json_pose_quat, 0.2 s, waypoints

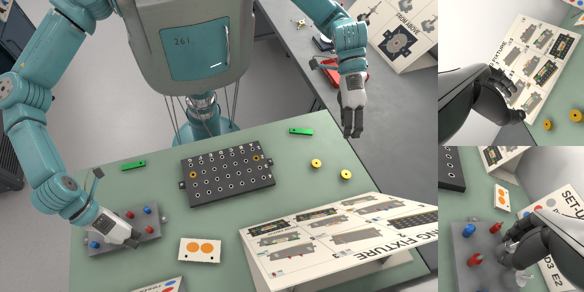R 573 -305 52, 0 0 -100, 76 65 0, 22, tips 15 24 124, 24 61 126, 6 62 126. L 493 317 185, 42 8 -90, -86 36 -37, 38, tips 15 -20 124, 24 -73 125, 6 -73 125. Base. Camera 759 -77 719, -50 9 -86, 25 97 -4
{"right": {"position": [0.573, -0.305, 0.052], "rotation": [0.000, -0.421, -0.907, 0.000], "gripper": 0.022, "thumb": [0.015, 0.024, 0.124], "index": [0.024, 0.061, 0.126], "middle": [0.006, 0.062, 0.126]}, "left": {"position": [0.493, 0.317, 0.185], "rotation": [0.198, -0.560, 0.800, -0.091], "gripper": 0.038, "thumb": [0.015, -0.020, 0.124], "index": [0.024, -0.073, 0.125], "middle": [0.006, -0.073, 0.125]}, "base": [0.000, 0.000, 0.000]}

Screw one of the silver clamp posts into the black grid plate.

{"right": {"gripper": 0.005, "thumb": [0.016, 0.037, 0.121], "index": [0.023, 0.059, 0.124], "middle": [0.006, 0.059, 0.124]}}
